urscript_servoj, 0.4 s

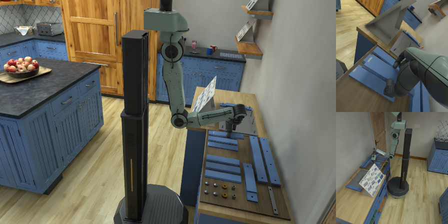R joints 3 4 109 36 -109 -77, 463 90 88, 0 -5 -100, 5 100 -5, 26, tips 22 25 129, 22 86 130, 8 54 76, -13 52 67. Torso joints 774. Base. Camera 179 -1194 912, -8 87 -48, 99 12 6
servoj([0.0565, 0.0739, 1.8958, 0.6354, -1.8983, -1.3414])
rq_move(198)
set_thumb([0.022, 0.025, 0.129])
set_index([0.022, 0.086, 0.130])
set_middle([0.008, 0.054, 0.076])
set_ring([-0.013, 0.052, 0.067])
set_torso([0.774])
set_base([0.000, 0.000, 0.0000])

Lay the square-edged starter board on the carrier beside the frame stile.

servoj([-0.1552, 0.2016, 1.8462, 0.6336, -1.8868, -1.1845])
rq_move(233)
set_thumb([0.023, 0.035, 0.127])
set_index([0.023, 0.078, 0.127])
set_middle([0.008, 0.053, 0.076])
set_base([0.000, 0.000, 0.0005])
